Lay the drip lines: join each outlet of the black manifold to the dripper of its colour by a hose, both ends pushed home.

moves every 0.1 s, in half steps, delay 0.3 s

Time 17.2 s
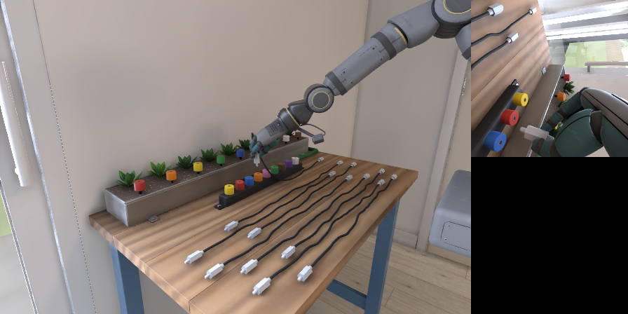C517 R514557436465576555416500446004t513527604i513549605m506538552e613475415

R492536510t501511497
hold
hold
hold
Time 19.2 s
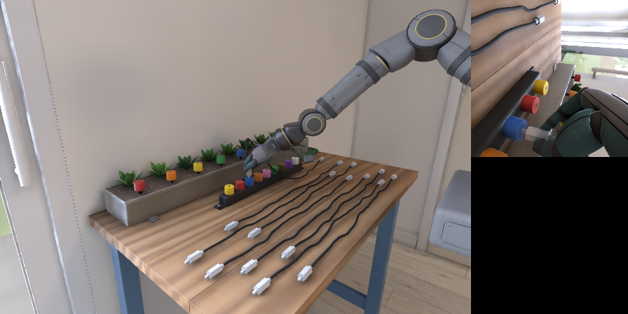C517 R509569442457570557420499440003t512528604i514549605m506538552e608484421

R505506504t506530484i503469481
R509508505t507530484i505468481
R509510505t507531483
R508514507
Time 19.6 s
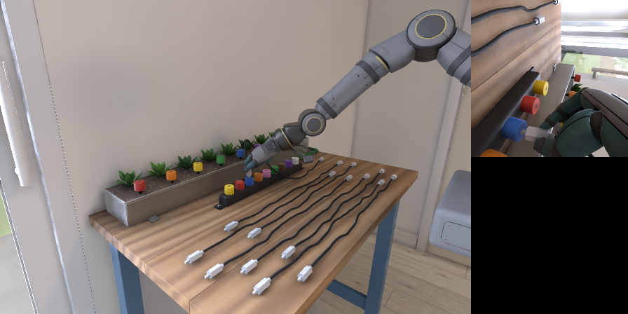C517 R509569442457570557420499440002t511529603i514549605m506538552e608484421

R506516506
R506518508
R508520509
R508522509
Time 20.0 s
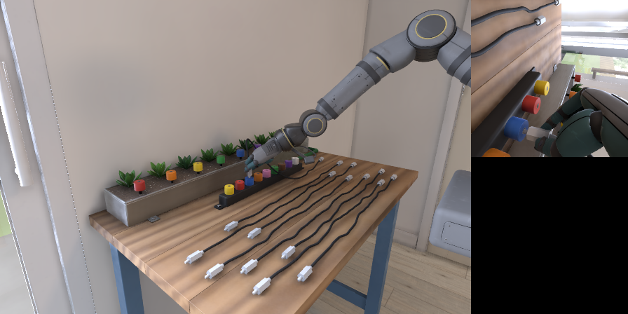C517 R510569442456570557420499440001t511530603i513550605m506538552e608484421

Rt509529484i507468481
hold
hold
R504508506
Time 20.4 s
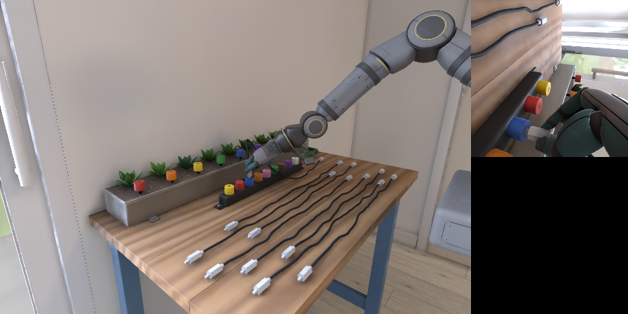C517 R510570442456570557420498440001t510531603i513550606m506538552e608484422

R501500503t507522490i505474488
Rt503508497i502490497
R501500503t499500500i500501500
Rt499499500i500501500
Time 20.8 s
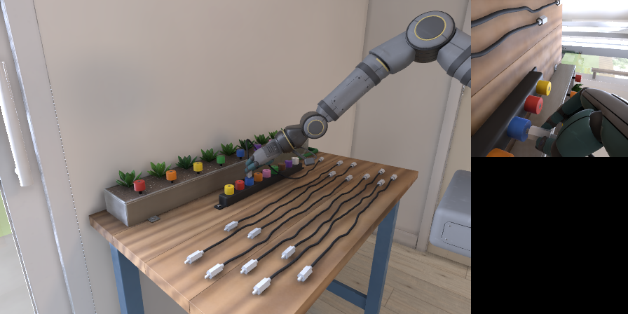C517 R510570442456570557420498440001t511531603i513550606m506538552e608484422

Rt500498500i500501500
Rt500498500i499501500
Rt501496499i500503499
Rt500497500
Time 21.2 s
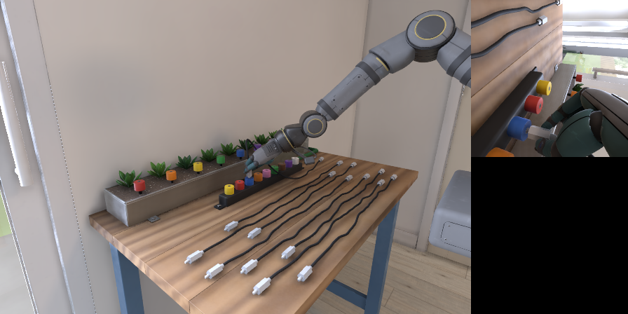C517 R510570442457570557420499440004t510529603i513554606m506538552e608484421

hold
Rt501499501m500499502
R500498500t502498501m500499505
R500492500499500502500t502498501i500499500
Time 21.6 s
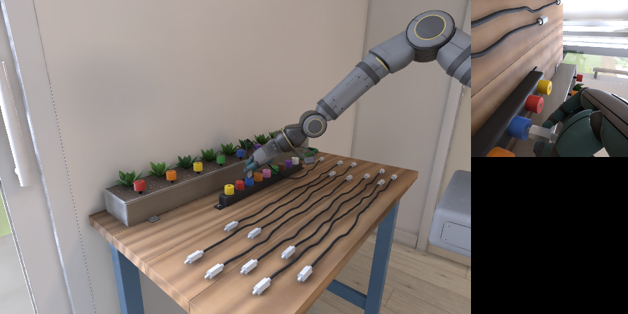C517 R510570442457571557420499440009t510526603i513556605m506538552e608484421

R500484500498500506500m500500505
R502476501497500508500t501499501m500500504
R502476501496500507500m500501503
R502480501m500500502
Rm500500502
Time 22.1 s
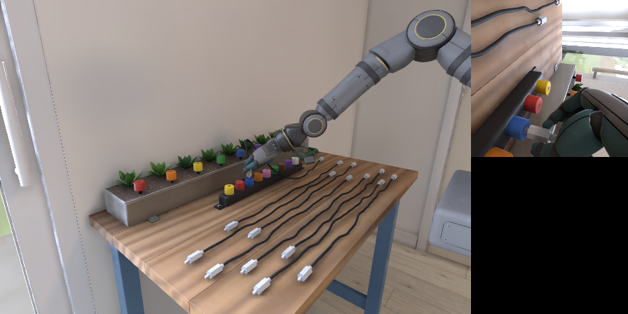C517 R510569442456570556420498440010t512524604i513556605m506537558e609483422

hold
hold
Rm500500501
hold
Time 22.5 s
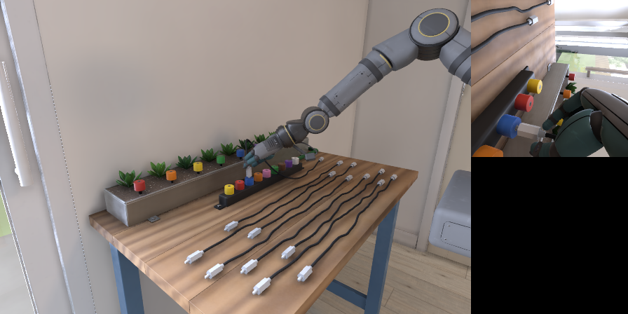C517 R510566442455570555420495440011t513523604i513556605m506537561e611483423

hold
hold
R500502500
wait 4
R500500500
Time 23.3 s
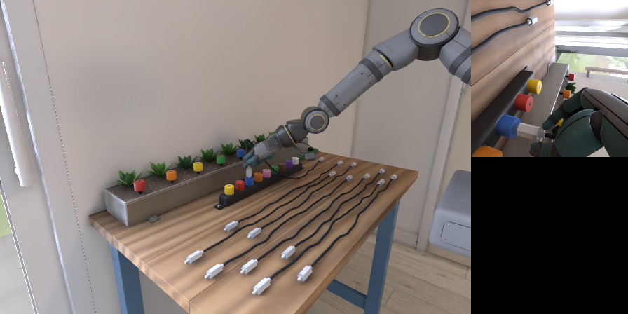C517 R510566442455570555420495440011t513523604i513556605m506537562e611483423

R498502499t500503500i500498500
Rt500505500i500496500
R498502499t500505500i500496500
Rt500505500i500496500
Rt500505500i500496500
Ri500495500
Rt500502499i500497499
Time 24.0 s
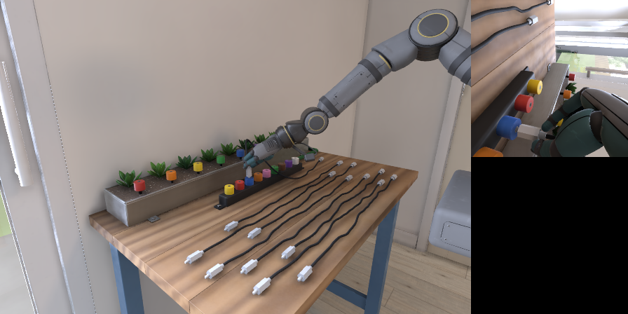C517 R510567442455570555420495440005t513528605i513552605m506537562e610483422

Rt501506497i501493497m500500499
Rt501509496i501491496m500500497
R504500501
R506500502t501509497i501491497m500500497
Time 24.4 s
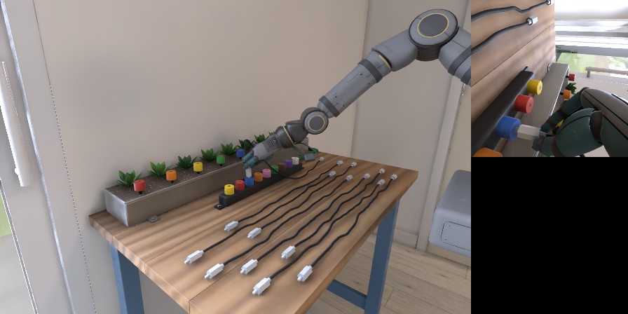C517 R510567442455570555420495440002t512529605i513550606m506537562e610483422

R508504503t502505499i501495499m500500497
R506506502t502505499i501494498
R503510503t501506499i501492498m500500497
R503514503t502507498i502491497
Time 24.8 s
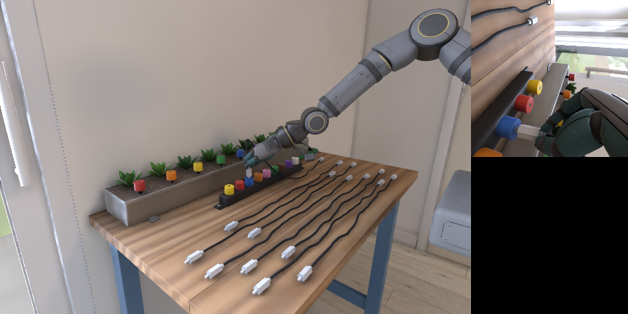C517 R510567442455570555420495440000t512532603i513549605m506537559e611483422

R502518505t502509497i502490496m500500498
R502520505t502510497i502488496
R502524505t503511496i502487495
R504526508t503511496i502486495
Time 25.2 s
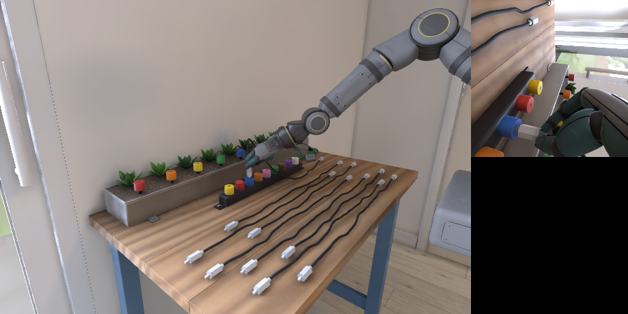C517 R510567442454570555420495440000t511533603i513549605m506537556e611483423

R504528508t504511496i503484494m500500499
R505530510t504512495
R507534511i503482493
R507536511
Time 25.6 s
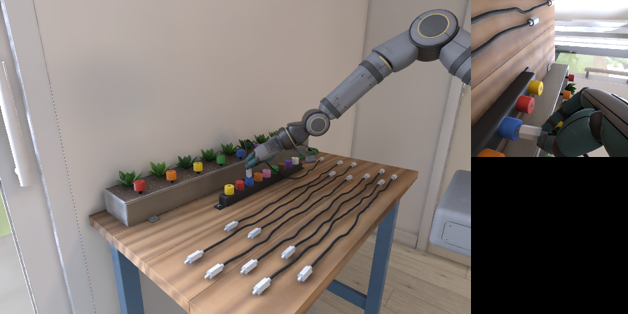C517 R510567441453569555420494440000t510535603i513550605m506537555e610484423

Rm500501499
hold
hold
R504516506
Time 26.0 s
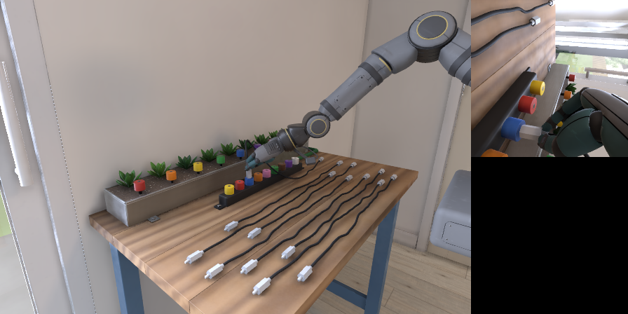C517 R510568442453569555420493440000t510535602i513550605m506537554e610485423

R506504502i503483493
R506502502t504506498i502488496m499500501
Rt503495501i501499499m499500503
R504504501t502487502i500506500m500497507
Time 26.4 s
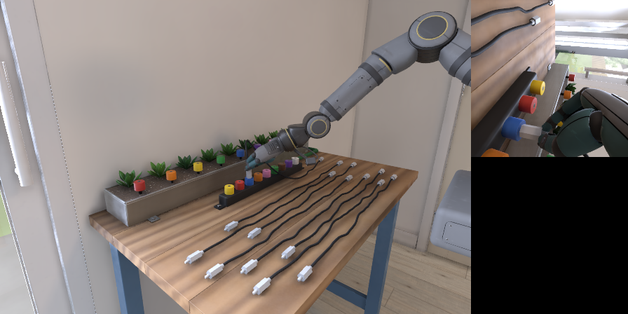C517 R510568442453569555420494440000t510535603i513550605m506538553e610484423

Rt502487501i500508500m500499507
Rt501488501i499508500
Rt500495500m500501503
Ri500502500
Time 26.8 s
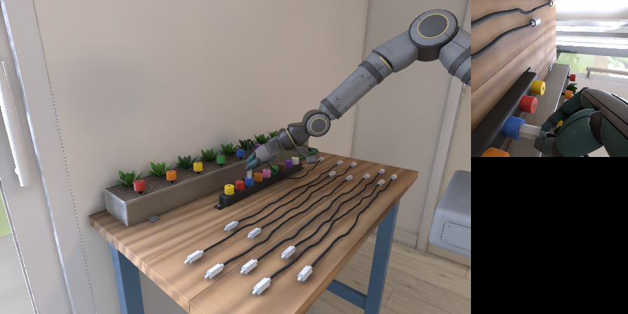C517 R511568442454570555420495440007t513526604i513554605m505536559e611483423

R503496499i500499500
R510484491
R520468477
R532444462
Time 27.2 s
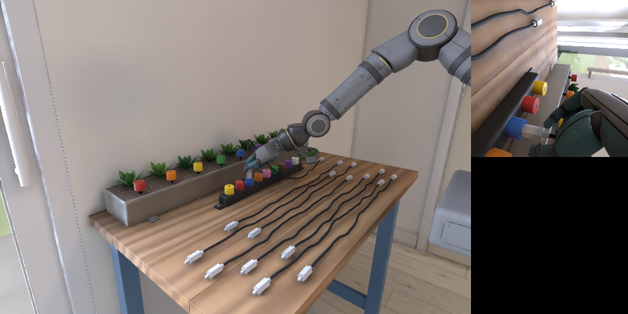C517 R511569442455570555420495440015t513521604i513559605m505537562e610483423

R542424451
R549402445500504500500
R554388447500506500500
R562382468500514500500
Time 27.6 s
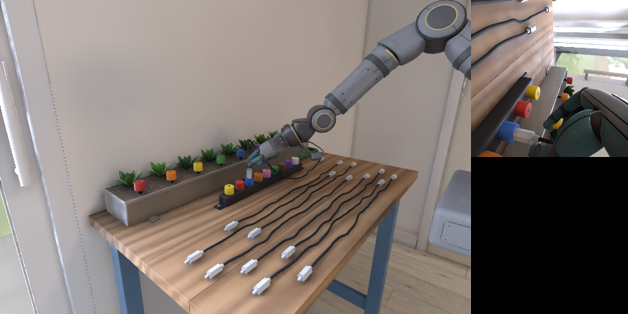C517 R515562437455570555420495440014t513521604i513558605m506537562e614476418

R570390499501522498500
R580420544501532496500
R586454582501538496500
R588482608501542496500
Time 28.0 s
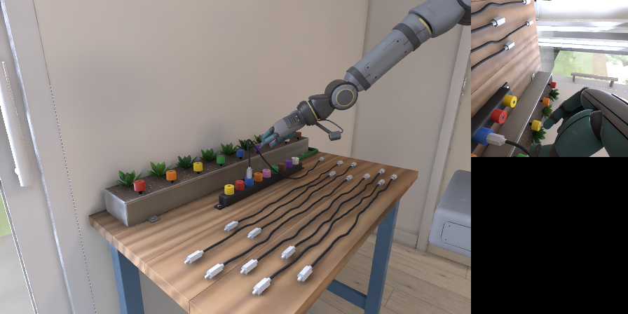C517 R524545431458570558417495445014t513521604i513558605m506537562e625464405

R586498620501546498500
R584504626501548498500
R584506626501550496500
R584506626499552496500
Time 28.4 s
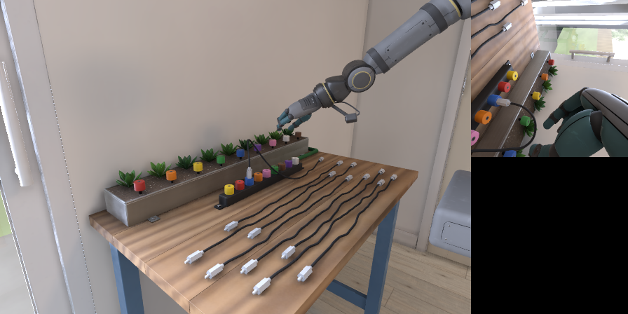C517 R537539445472570566407497463014t513521604i513558605m506537562e632459398

R584506626499554496500
R584506626499554496500
R584506626501554496500
R585508628501554496500
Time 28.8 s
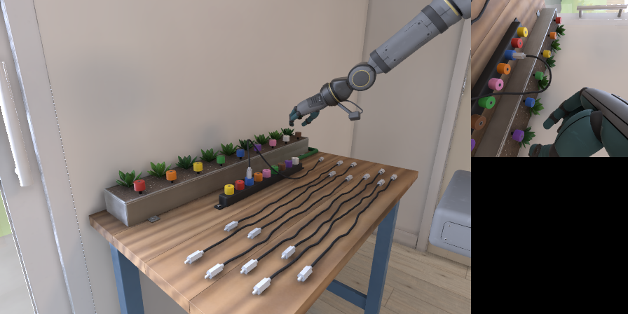C517 R549540462489571570401498486014t513521604i513558605m506537562e631459397

R585512628499552496500
R581524627499550496500
R577542621499548496500
R569570608501546496500
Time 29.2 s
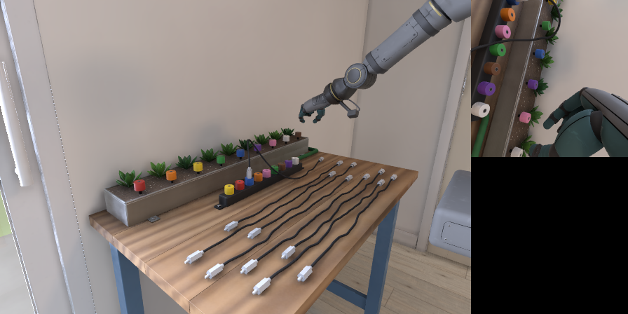C517 R564542484513571569402500518014t513521604i513558605m506537562e624461398

R559596594501542498500
R548618576501538498500
R539630564499532497500
R531628551501522498500
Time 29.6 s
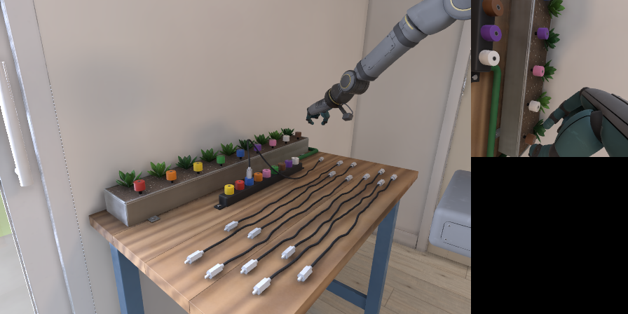C517 R575550501531571563409502542014t513521604i513558605m506537562e613469404

R527620543
R522600533500506500500e497562564
R521580526
R513550517
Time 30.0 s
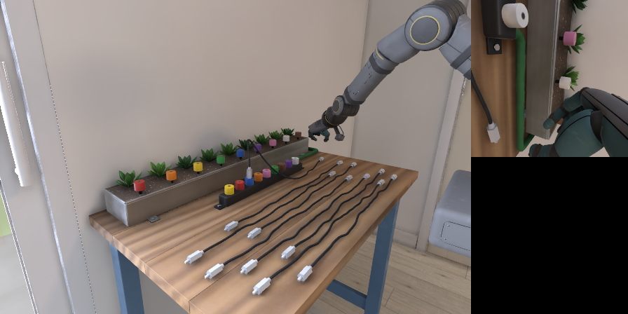C517 R581569510541571558416503554014t513521604i513558605m506537562e603482414

hold
R501510503
hold
hold
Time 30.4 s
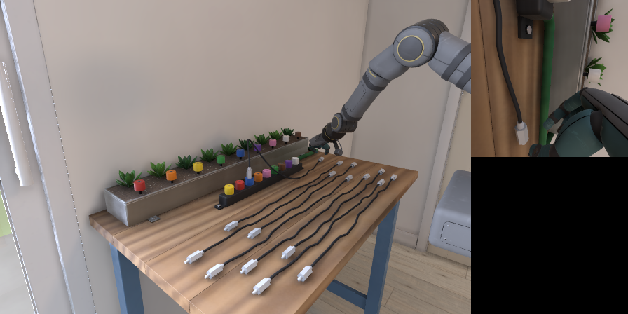C517 R583579513541571557417503555014t513521604i513558605m506537562e604488421

hold
R501510503
R502520505
R504532506
R504536506
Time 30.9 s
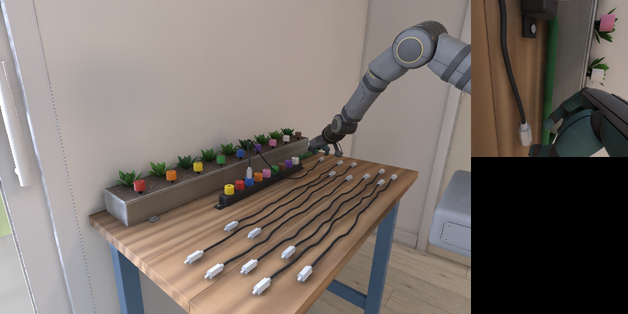C517 R583580513541571558417503555014t513521604i513558605m506537562e604488421

R503534503
R502528501
hold
R500508500
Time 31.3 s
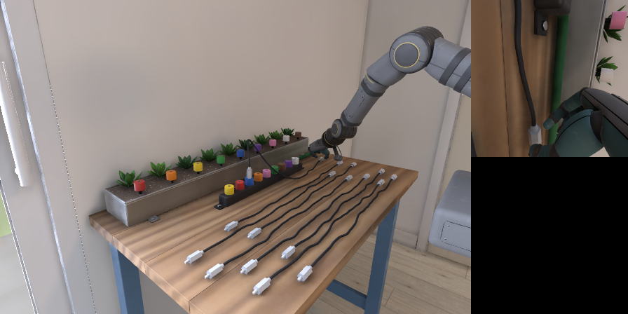C517 R584585514541571557417503555014t513521604i513558605m506537562e604492423

Ri500500501
Rt500502500i500499501
Rt500504500i500497500
Ri500495500
Rt500504500i501495500
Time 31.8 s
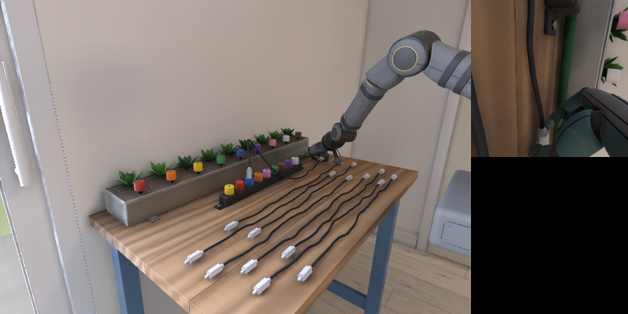C517 R584586514541570558417503555013t513521604i512557605m506537562e603493424

Rt500504500i501495500
R504508499i501494500
Rt500503500i501493499
Rt500504500i501492499
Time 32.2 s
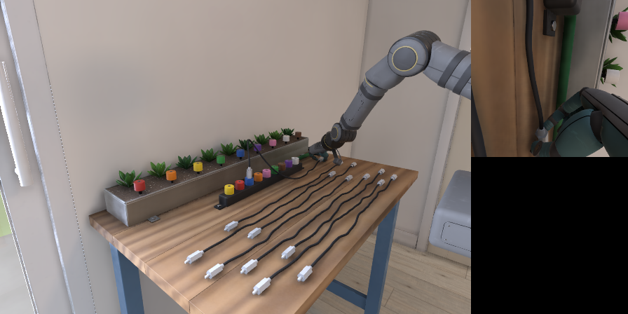C517 R583586514541570558417502555008t513525604i512555606m506537562e603493424

Rt500500501i501492499
Rt501510497i503484495m500500499
Rt502522490i505473488m500500497
Rt504531483i507466480
Rt504530484i507468482m500500497
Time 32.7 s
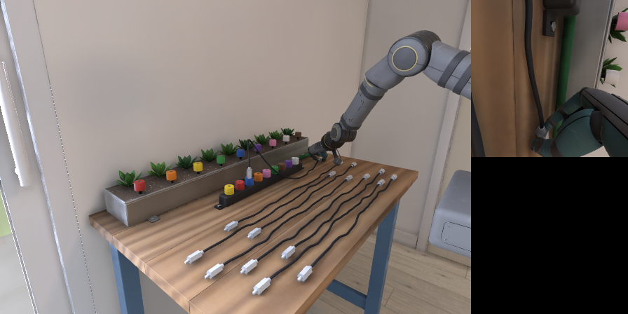C517 R583586514540570558417502555005t513527605i513553607m506537562e603493424

Ri507467481m500500497
hold
Rm500500497
hold
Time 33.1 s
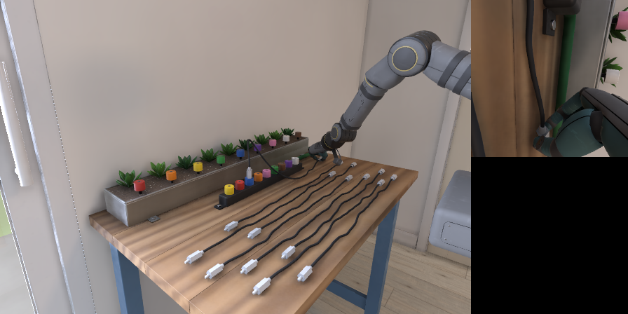C517 R583586514540570558417502555001t513530604i513551606m506537559e603493424

hold
R505488498t503527486i506469483m500500498
R505466498t503525488i506471485m500500498
R504434499t503524489i506472486m500500498
R500404500497502501500t502518493i504478491m500501498
R497384497489510507500t500510497i502486495
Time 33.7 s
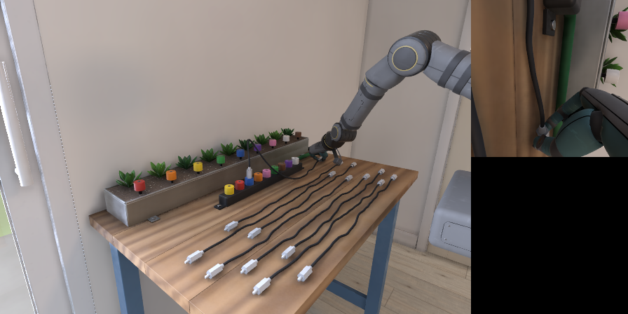C517 R584585514541571558417503555001t513530604i513550606m506537554e604492423

R492372491483518513500i502487496
R477378475476526519500t499512496i502486495
R459392454473532524500i502487495
R443416438472534526500t500516494i503485494
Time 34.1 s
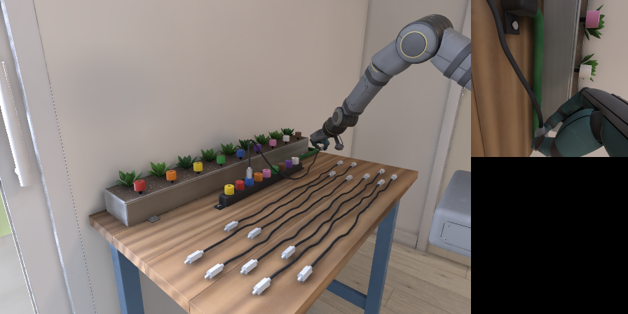C517 R584570514541574554419503558004t514528604i513550606m506538553e604483417

R437434430474534527500t501518493i503482493
R438452428476534528500t502520492i504480492
R442462429475536530500t502522490i504478490
R444468430477536530500t501515494i503485494
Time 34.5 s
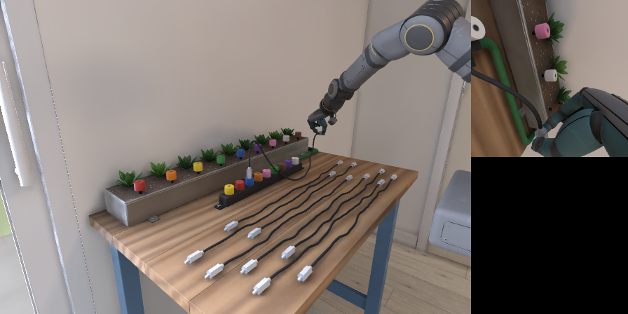C517 R578556507539584538427503569003t513528604i513550606m506538552e599481406

R445472432478536533500t500511496i502489496
R447474433480534533500
R448474436482534534500
R450476436482534534500
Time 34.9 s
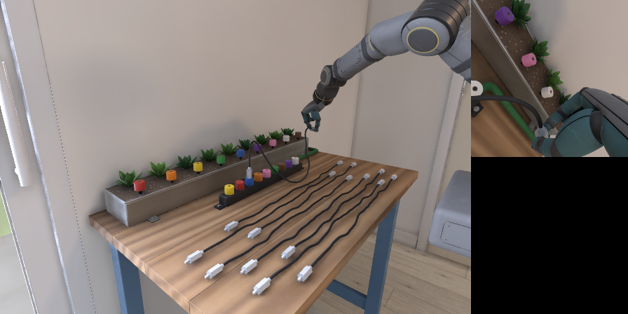C517 R567550493529594518443502582003t513528604i514550606m506538552e593481394

R451476439484534535500e495498454
R451476439486534535500
R454476438488534536500
R452476437490534537500
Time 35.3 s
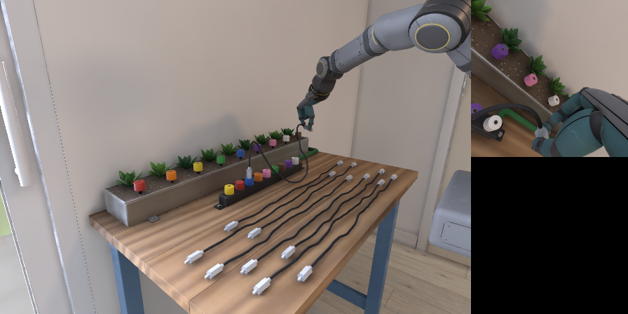C517 R559546483513599505459501591004t513528604i513550606m506538552e592480387

R454478438489534538500
R452478437491534537500
R452478435493534538500
R451478434495534539500
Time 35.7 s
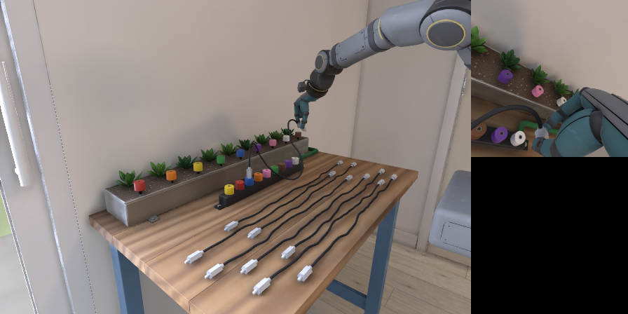C517 R551543473494600498476500597004t513528604i513550606m506538552e593479379

R446478435497534539500
R439478443500534538500
R430478453502534539500e483542439
R420480475502534539500
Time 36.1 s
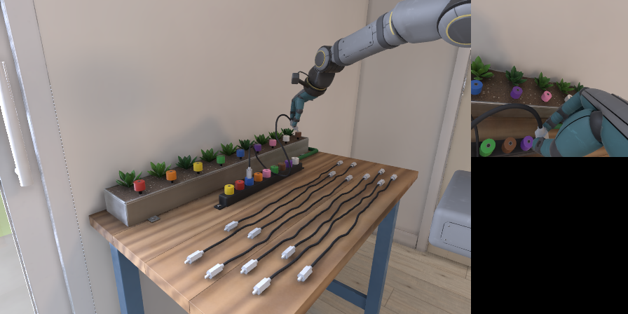C517 R542539463473596498494500600004t513528604i513550606m506538552e594479369

R412482497504534537500
R409488526506534538500
R409494549508536539500t501514495i502486495
R408506570510534537500t502516494i503484494
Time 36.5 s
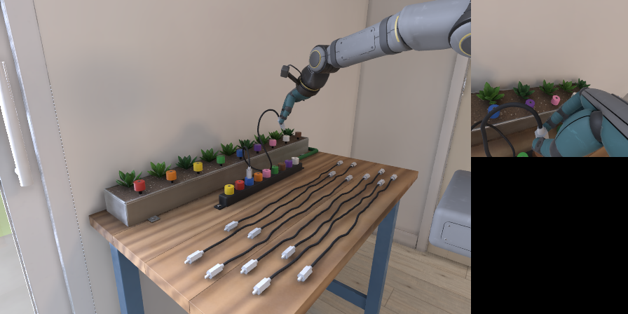C517 R530536457455589506512500599004t513528604i513550606m506538552e591486361

R409518581511534536500t502519493i503482493
R416544579509528530500t502521492i504479491
R429570571507522523500t502523491i504477490
R451590551505512516500t502523490i505476489
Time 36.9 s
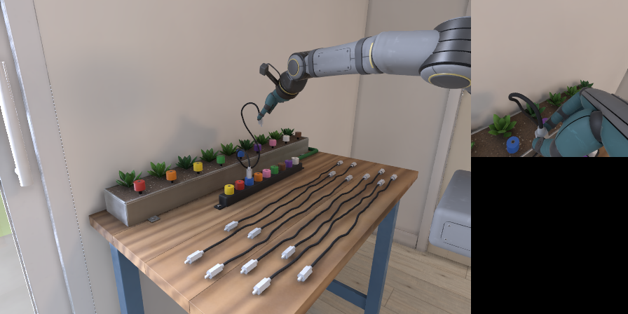C517 R515535466441578520531499595003t514528604i513550606m506538552e582499367

R469594534t502523490
R485582518
R493564508t501517494i503482493
R499540504t500510496i502489496e496530505
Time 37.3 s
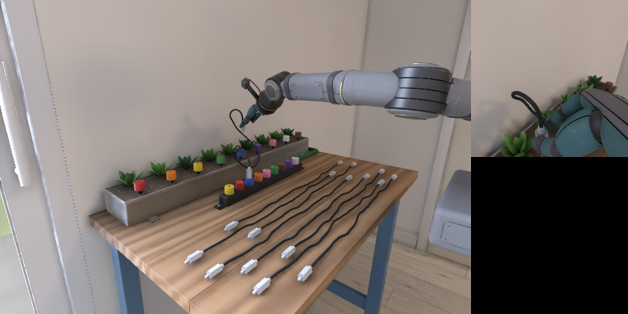C517 R505547475435571528540500592002t514529604i513550606m506538552e578513377

Re497520501
hold
R502502501t500512496
hold
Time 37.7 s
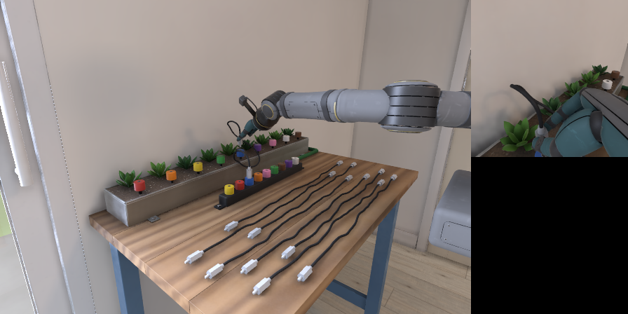C517 R504555476435570528540500592003t514528604i513550606m506538552e577518379

hold
R503500503504500501500
R503502503505500504500
hold
R501500503
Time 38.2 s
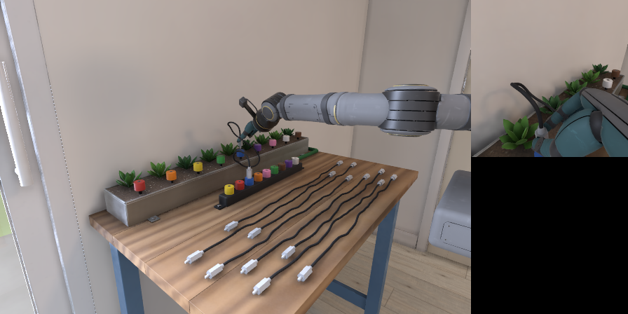C517 R505555476435570528540500592004t513528604i513550606m506538552e577519379

hold
hold
hold
R501502503502500501500
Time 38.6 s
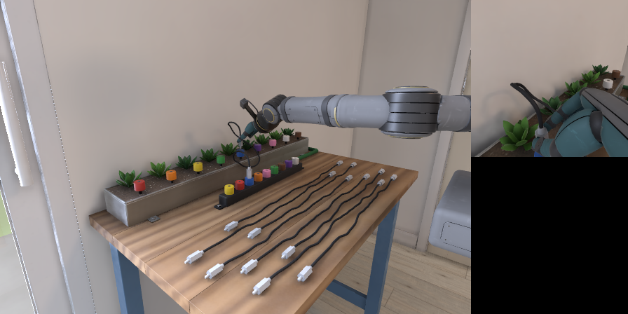C517 R505556477434569530540499592004t513528604i513550606m506538552e577519378

R501504503504500501500
R501506503
R502506501503500503500
R502508501
R502508501
R502508501
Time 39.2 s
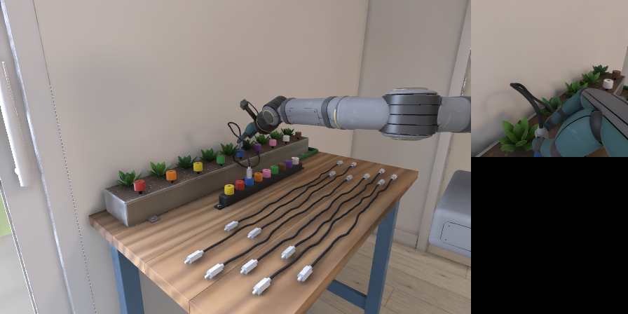C517 R505556477433568531540497592004t513528604i513550606m506538552e577521377

R500508500
hold
Rt500514495i502487495
Rt501517494i503484494
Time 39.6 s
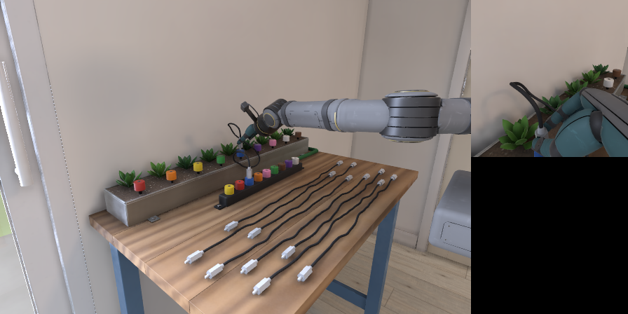C517 R505557477433567531540497592003t514528604i513550606m506538552e577521377

Rt501519493i503482493
Rt501521492i503480492
Rt501523490i503477490
Rt501523490i504476489
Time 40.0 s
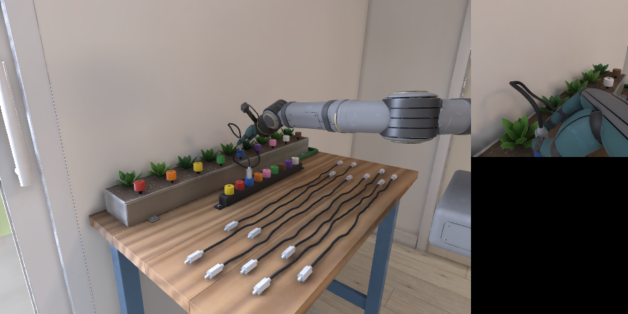C517 R505558477433567531540497592003t514529604i514550606m506538552e577521377

hold
hold
hold
hold
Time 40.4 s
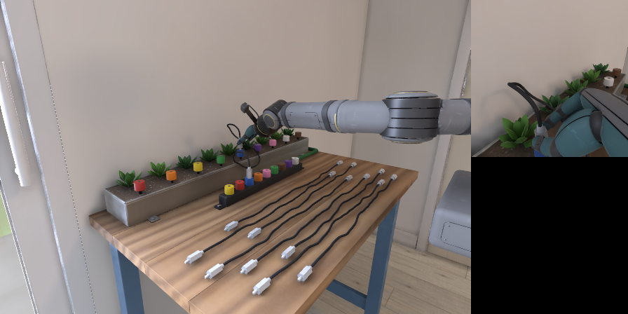C517 R505558477433567531540497592002t514529604i514550606m506538552e577521377

R500506500t502527487i506473486
R501510498t503532482i507468481
R501512498i507467481
R499514497i507467480
R497516497t502532482
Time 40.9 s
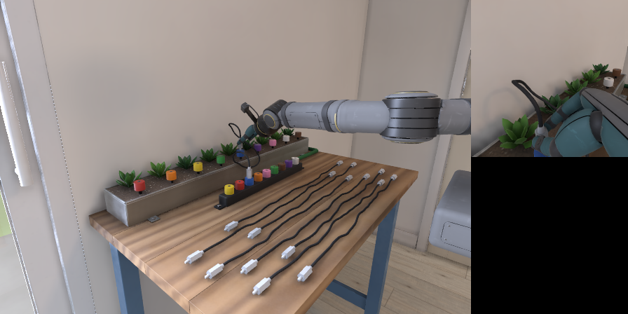C517 R505558477433567531540497592002t514530604i513550606m506538552e577522377

R497518497
R496520494
R496520494
hold
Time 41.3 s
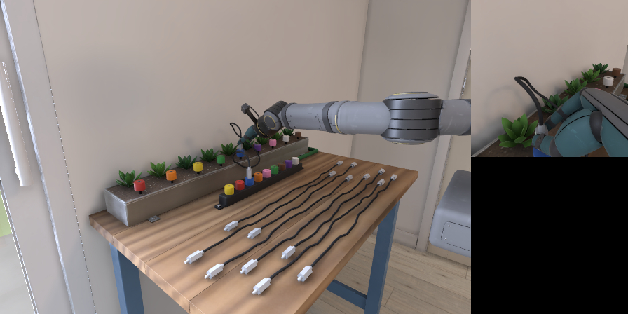C517 R505558476432566532540497592001t515530603i514550606m506538552e577522377

hold
hold
R498508499
R501502503t500524488i505473486
